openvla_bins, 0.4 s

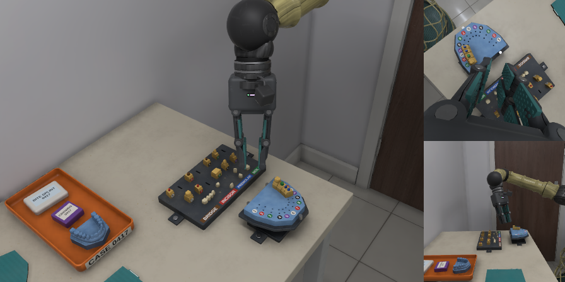R 74 27 789, 3 96 29, -99 -1 11, 21. Base. Camera 635, -6 -77 -63

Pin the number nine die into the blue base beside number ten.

101 114 149 131 170 163 49 128 128 128
